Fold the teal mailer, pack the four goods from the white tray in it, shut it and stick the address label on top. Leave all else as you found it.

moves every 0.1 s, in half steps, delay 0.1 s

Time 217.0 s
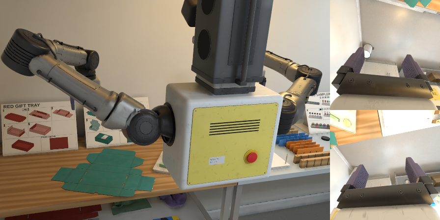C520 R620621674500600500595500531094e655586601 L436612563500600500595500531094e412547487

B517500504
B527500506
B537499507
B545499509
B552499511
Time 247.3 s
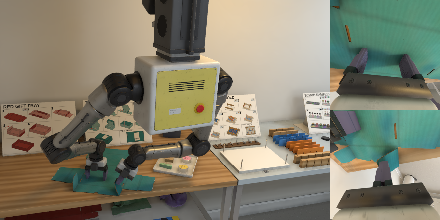C520 R456731622454588505588547490000e553687651 L426742650500600500599500488080e399666579

R472542502499500487500e453494489
R483542501498500486500e460494490
R492536502498500486500
R497528499498500486500
R502516499
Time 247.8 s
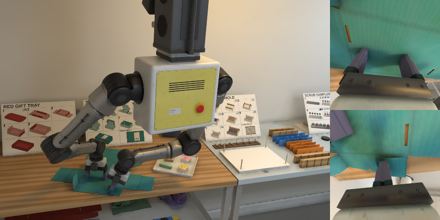C520 R450740623464593504593536489000e544685649 L426742650500600500599500488080e399666579

R502508499
hold
hold
R514484496499500494500
R526460495499500489500
R541452492498500486500e511498515
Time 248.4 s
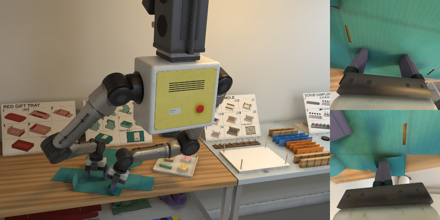C520 R452736623470595504595530489000e543685649 L426742650500600500599500488080e399666579

R552460494498500481510
R563476493498500477500
R564486491498498477519
R546484494503480477500
R524476500506460480525e472484530
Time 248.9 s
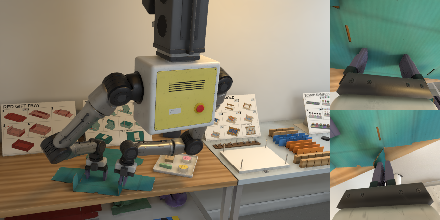C520 R466729621489599502599511495016e546685652 L426742650500600500599500488080e399666579

R508474503510450482500e459478536
R504476505510446482520e458476533
R501482502509444485500e458476528
R501488502509446487518e459476525
R501492502509446487500
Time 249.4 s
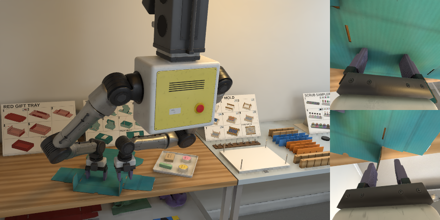C520 R466723622501600509590495544054e535679660 L426742650500600500599500488080e399666579

R496492502508446488518
R496494502506446489500
R496496502506446489518
R496500502508446488500
R495500502508444490512e462470517
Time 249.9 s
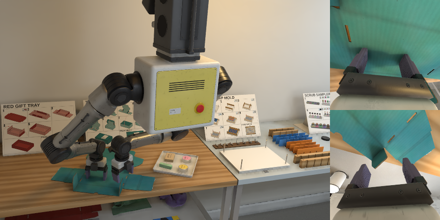C520 R464722623505598518555482582085e526672665 L426742650500600500599500488080e399666579

R495502502507444490500
R495508504507448490500
R497518503505458491500
R500526504504470494500
R502520504503484497500
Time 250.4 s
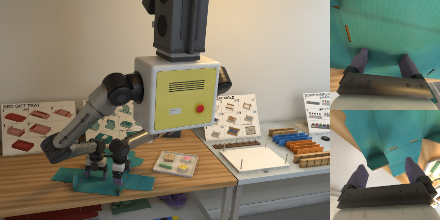C520 R461724624503597525516474595092e519667668 L426742650500600500599500488080e399666579

hold
hold
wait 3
R507502497
R507504497
hold
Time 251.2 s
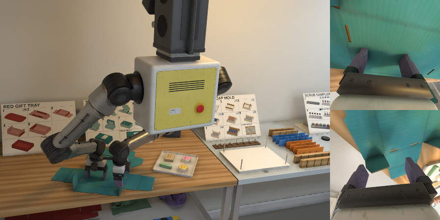C520 R462726624503596526511473596092e519667667 L426742650500600500599500488080e399666579

hold
hold
R505500506
R507498515
R508488527
R510478542
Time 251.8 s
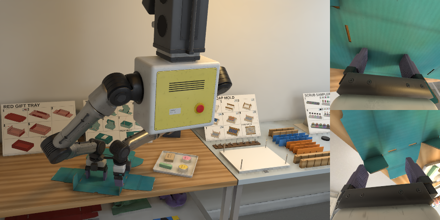C520 R462725627503597526511474596093e520666670 L426742650500600500599500488080e399666579

R511480552e514480544
R511486557e515480544
R510494561e518482540
R513502562
R513510562
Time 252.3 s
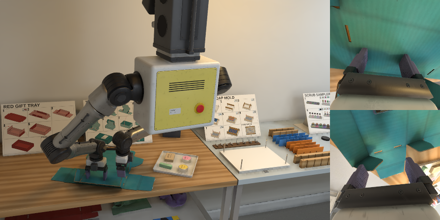C520 R463720639502597525511475596093e523662679 L426742650500600500599500488080e399666579

R513518558
R512522550
R510524537
R510522522
R508518512
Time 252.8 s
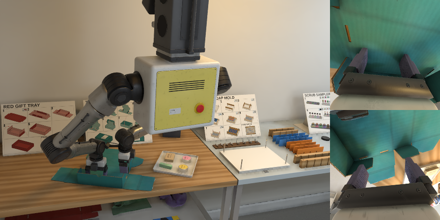C520 R465723652503597525511475596092e529660686 L426742650500600500599500488080e399666579

R508512503502500499500
hold
hold
hold
R503494472
R501484449
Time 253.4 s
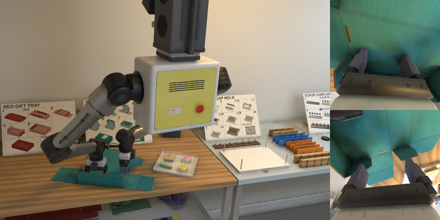C520 R465724653503597525512474596092e529660686 L426742650500600500599500488080e399666579

R499486435
R499494441e474508472
R503490472494500501500e492498497
R507484515483500501500
R511490548474500501500
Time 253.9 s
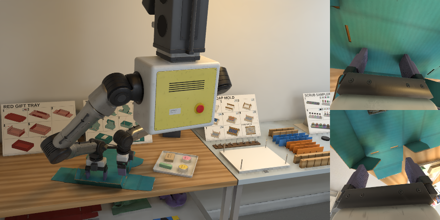C520 R464719642502598521512479597092e527660684 L426742650500600500599500488080e399666579

R511502563469500503500
R513510571465500505500
R513510571464500503500
R513510571464500503500
R511514568467500504500
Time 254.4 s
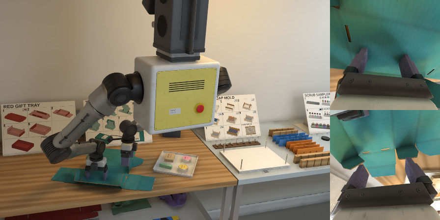C520 R466720660499599490512510599092e543658695 L426742650500600500599500488080e399666579

R509530544477500504500
R506542517487500501500
R505530496
R505512491
R504502489500500500500
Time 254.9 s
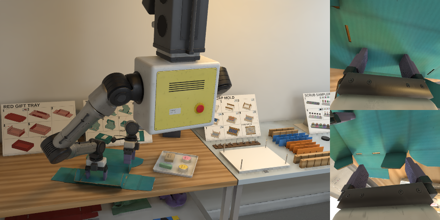C520 R467726668497597475511525596092e546660694 L426742650500600500599500488080e399666579

R503500488
R502494479
R500488471
R500486461
R500486452e489500496
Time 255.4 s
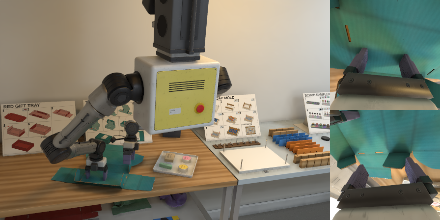C520 R466724664497597476511524596093e545660693 L426742650500600500599500488080e399666579

R499490445496500500500
R498496444494500501500
R499500441489500501500
R501504440487500500500
R501510440485500500500
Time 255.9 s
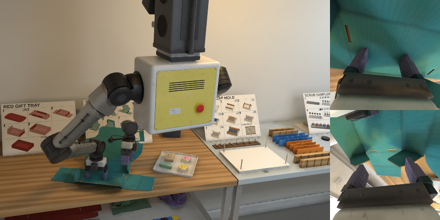C520 R465720652496596474512526596093e542661691 L426742650500600500599500488080e399666579

R501516445487500501500
R503524453496500500500
R503530463508500498496
R505532478518500496500
R507526490520500495491
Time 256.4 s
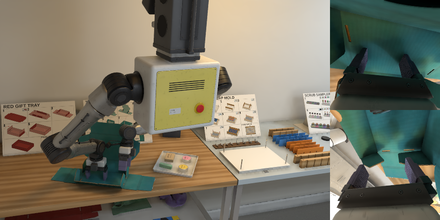C520 R463722642496596474512527596092e539665686 L426742650500600500599500488080e399666579

R509520500512500497500
R509514505502500499483
R510514507
R509516505497500499491
R508516507500500500500
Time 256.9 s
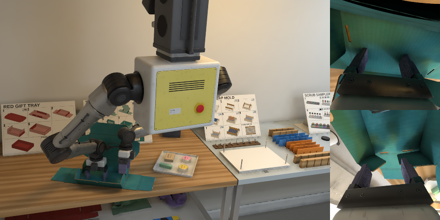C520 R463725642497598482512518598070e537665685 L426742650500600500599500488080e399666579

R508516507504500498492
R509516509505500498500
R510516507505500498492
R509518509508500498500
R508516507510500498493
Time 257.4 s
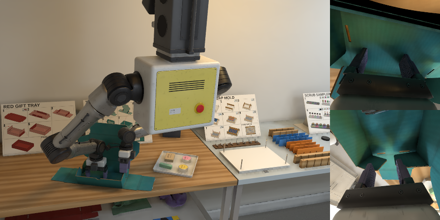C520 R464726644498599484511516598049e537664686 L426742650500600500599500488080e399666579

R509518509512500497500
R508516507513500499492
R510520507513500499500
R511522504514502498494
R511526504512502497500
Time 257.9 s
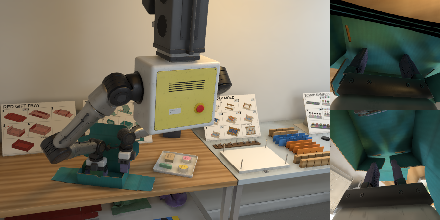C520 R464727646499600493511507599033e536664685 L426742650500600500599500488080e399666579

R510526502510500498493
R510526502
R511522499
R511524499
R511526499
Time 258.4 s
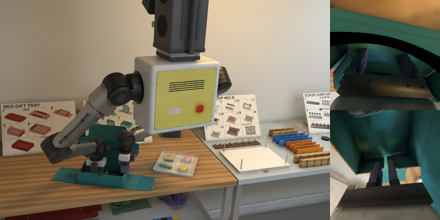C520 R464729646499600500512500599017e535664684 L426742650500600500599500488080e399666579

hold
hold
L504508494
L499488498500500500489
L496460500
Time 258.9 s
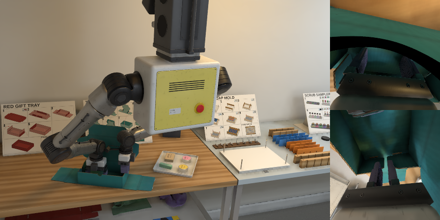C520 R464729646499600500512500599016e534664684 L426742650500600500599500488080e398665579

L492436502500500500471
L487422501
L477418504500500500466
L449440508
L424468511500500500471
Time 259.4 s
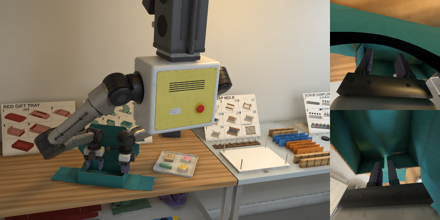C520 R464729646499600500512500599017e534664684 L421723651500600501599500488047e391657577

L409488513
L405500513499500498480
L405510513
L407520512500500500494
L411530512
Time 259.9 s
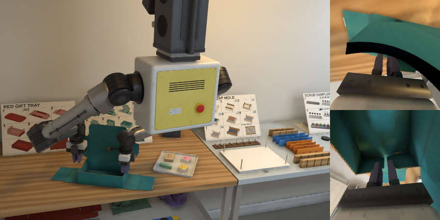C520 R464729646499600500512500599017e534664684 L396722654501600500599499488010e386651577

L415538510501500502491
L416540510
L417540507
L431536507
L450528505
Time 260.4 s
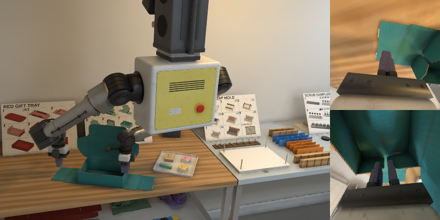C520 R464729646499600500512500599017e534664684 L372732657500600500599500488000e388653585

L475516503
L493506499
hold
hold
hold
hold
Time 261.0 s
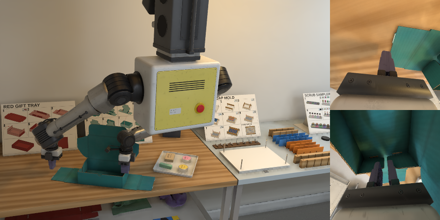C520 R464729646499600500512500599017e534664684 L367734658500600501599500488000e388653587

hold
L504504498
hold
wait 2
L503518501497500499500
L503536501
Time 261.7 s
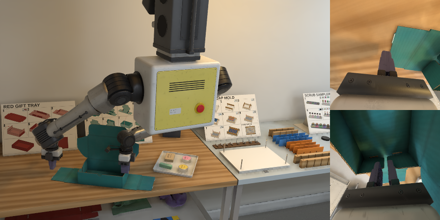C520 R464729646499600500512500599017e534664684 L367735658500600500599500488000e389654588

L504542500
L504538498
L510522498
L516506497
L514496496499500494500
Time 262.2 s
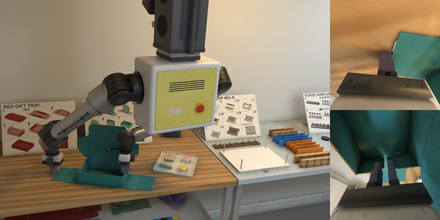C520 R464729646499600500511500599016e534664684 L368743658500600500599500488000e392657591

L510486498498500486500
L514472498495500476500
L523460496497500469500e486482502
L531456497497500469500e484482494
L540462495496502477500
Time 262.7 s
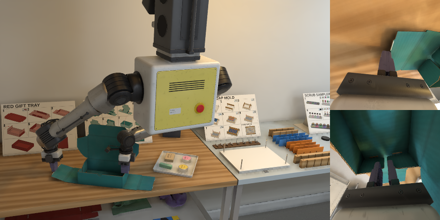C520 R464729646499600500511500599016e535664684 L370735658518598498598482489000e389653590

L544468495498502486500
L540478495
L502504499
L464530503
L456546505
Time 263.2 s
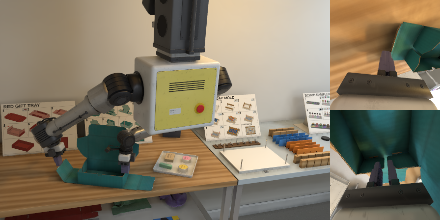C520 R464729646499600500511500599016e534664684 L374731657526597496596474488000e389653590

L465550505
L481546502
L496534500
L509520496
L515504495499500498500
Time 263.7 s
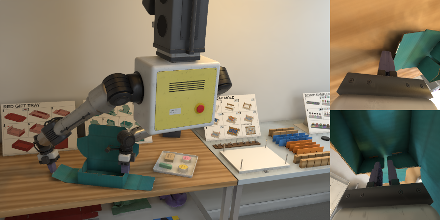C520 R464729646499600500511500599016e534664684 L368741658526596496596473488000e394656600

L516492497498500486500
L514482498497498470500
L517474499496500462500
L523472496495500460510
L533466496495500460507
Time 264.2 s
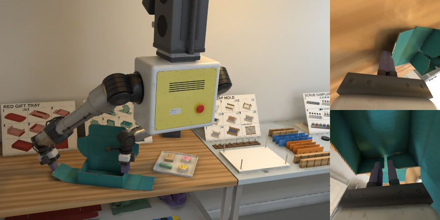C520 R464729646499600500511500599016e534664684 L372737658547588494588453489000e396655607

L543464493494500463540
L551470492496500471500
L558478491496500477540
L559488490497500484540
L553494491499500489540
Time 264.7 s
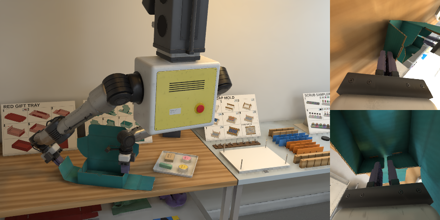C520 R464729646499600500512500599016e535664684 L384729656569572491571430492006e396657601

L533498496499500494540
L512500497499500498537
hold
hold
hold
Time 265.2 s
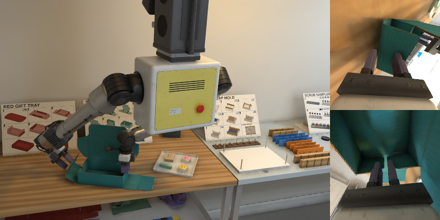C520 R464729646499600500512500599016e534664684 L390728656572569491569428492051e396659598

hold
L526508495499500494500
L549512493498500490500e507512486
L556504492500502504500
L548490494503502521500
